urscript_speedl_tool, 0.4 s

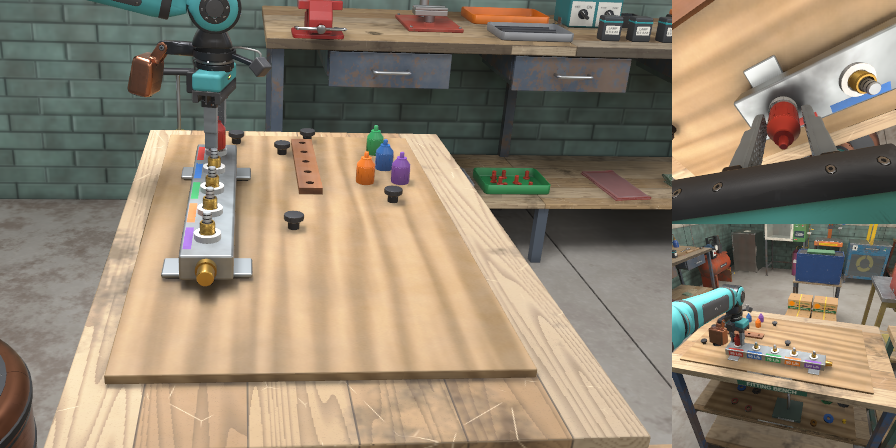R -186 437 1366, 0 100 0, -12 0 -99, 41. Camera 525, 2 40 92, 100 -5 0

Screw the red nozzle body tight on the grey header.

speedl(in_tool([0.002, -0.001, 0.001, 0.00, 0.00, -0.01]), a=5)
rq_move(197)
